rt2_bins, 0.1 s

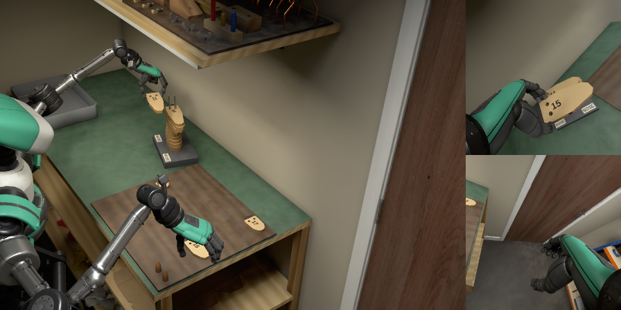R 524 -362 278, 1 0 -100, 98 -21 1, 61, tips 15 9 124, 21 85 126, 4 85 125, -12 86 122, -28 88 109. L 539 516 283, 2 0 -100, -100 -9 -2, 48, tips 15 -12 124, 24 -76 126, 6 -74 125, -10 -43 56, -22 -42 51. Base. Camera 316 -1337 1248, 24 80 -56, 96 -26 3

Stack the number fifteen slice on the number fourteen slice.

0 128 128 128 128 128 128 90 128 128 128 128 128 128 128 128 128 128 128 128 128 128 128 129 137 130 128 128 127 167 128 128 128 128 128 128 128 128 128 128 128 128 128 128 128 128 128 128
